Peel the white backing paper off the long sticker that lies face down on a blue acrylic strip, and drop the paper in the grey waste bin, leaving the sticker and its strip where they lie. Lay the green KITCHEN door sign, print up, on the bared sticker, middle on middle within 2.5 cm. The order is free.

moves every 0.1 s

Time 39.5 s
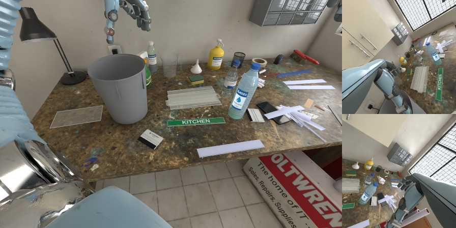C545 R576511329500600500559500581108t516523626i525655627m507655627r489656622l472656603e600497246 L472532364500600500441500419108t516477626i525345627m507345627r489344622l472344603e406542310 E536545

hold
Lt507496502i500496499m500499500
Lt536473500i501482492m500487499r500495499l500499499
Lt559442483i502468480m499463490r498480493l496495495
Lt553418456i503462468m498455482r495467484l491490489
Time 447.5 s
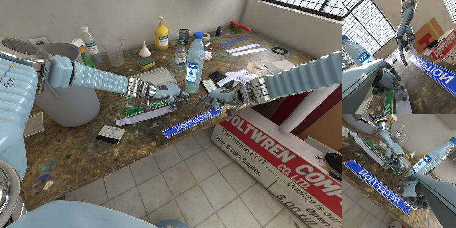C549 R545618355508599486451516586000t535619586i531666627m506562569r491558563l479558557e587513286 L509625373513599506411515457022t517443628i516380628m507430582r491437572l480440563e422542318 E517549

hold
hold
hold
hold
hold
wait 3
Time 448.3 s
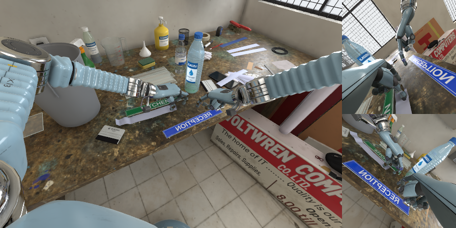C549 R545618355508599486451516586000t535619586i531666627m506562569r491558563l479558557e587513286 L509625373513599506411515457022t517443628i516380628m506430582r491437572l480440563e422542318 E517549

hold
R499504497503499502500 L502499500
R500506495506499504500 L505499500
R502507494508499505500 L507499500500501501500
R502506495508499505500 L507498500
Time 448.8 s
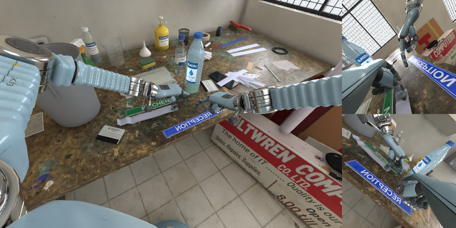C549 R544620354504600494449507586000t535619586i531667627m506562569r491558563l479558557e597523281 L510625373513599506411514458022t517443628i516380628m506430582r491437572l480440563e424541319 E517549

R500507494508498505500 L505499501
R497507493508498505500 L505500501
R495507492508499505500 L506499500500501500500
R494506491508499505500 L506499500
R490506489508499505500 L505499500
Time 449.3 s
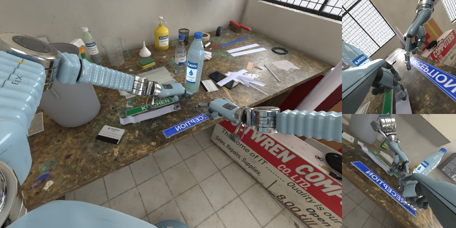C549 R542624351495599510447489584000t535619586i531667627m506562569r491558563l479558557e609542270 L514625374513599506410514459022t517443628i516380628m506430582r491437572l480440563e427541320 E517549

R485507487507499505500 L505499500
R481507487506499504500 L506500500
R478506487505500503500 L506500500500501500500
R475505490505500503500 L506500500
R474505494504500503500 L505500501
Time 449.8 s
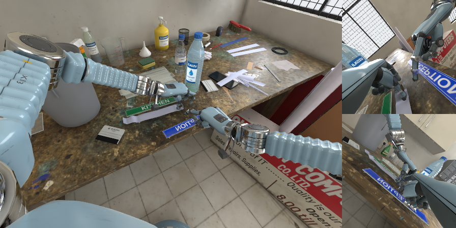C549 R532627345489597519447478582000t535619586i531667627m506562569r491558563l479558557e610561261 L517624374513599506410514460022t517443628i516380628m506430582r491437572l480440563e429541321 E517549

R474505499503500502500 L505501500
R476504505 L506501500
R480504509 L505500500
R485503511 L504500500500501500500
R491503509 L503500500
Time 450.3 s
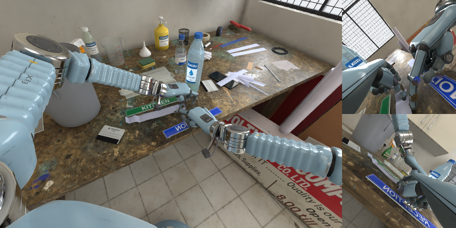C549 R520629349487597522448475581000t535619586i531667627m506562569r491558563l479558557e603569266 L520625374513599505409514460022t517443628i516380628m506430582r491437572l480440563e432542322 E517549

R494502507
hold
hold
hold
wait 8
R499501501
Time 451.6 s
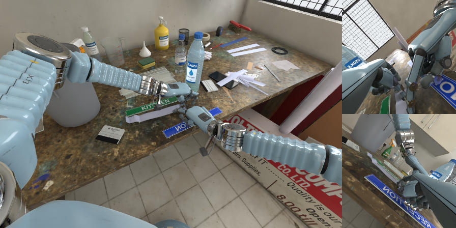C549 R519630350487597522448475581000t535619586i531667627m506562569r491558563l479558557e601569267 L520625374513599505409514460022t517443628i516380628m506430582r491437572l480440563e432542322 E517549

R498501503
R497501503
R497501503
R498502502
R500502501
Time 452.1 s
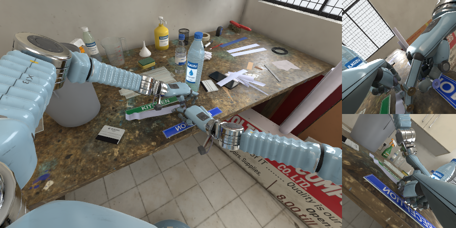C549 R517631352487597522448475581000t535619586i531666627m506562569r491558563l479558557e600570268 L520625374513599505409514460022t517443628i516380628m506430582r491437572l480440563e432542322 E517549

R500502500
R500502500
hold
hold
hold
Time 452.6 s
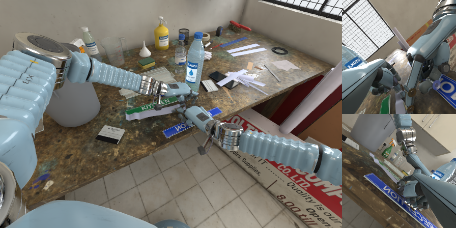C549 R517632352487597522448475581000t535619586i531667627m506562569r491558563l479558557e599571268 L520625374513599505409514460022t517443628i516380628m506430582r491437572l480440563e432542322 E517549

L501498500
Ri501500500 L501496500
L501496500
L501496500
Ri500500501 L501496500
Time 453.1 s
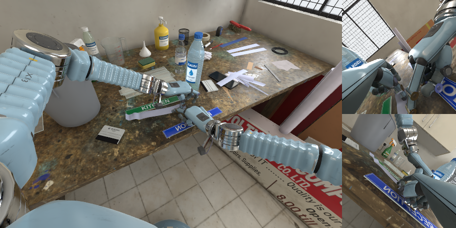C549 R518632352487597522448475581000t535619586i532667627m506562569r491558563l479558557e599571268 L521623374513599505409514460022t517443628i516380628m506430582r491437572l480440563e432540322 E517549

L500496500
Ri500499501 L500496500
L500496500
L500497500
hold
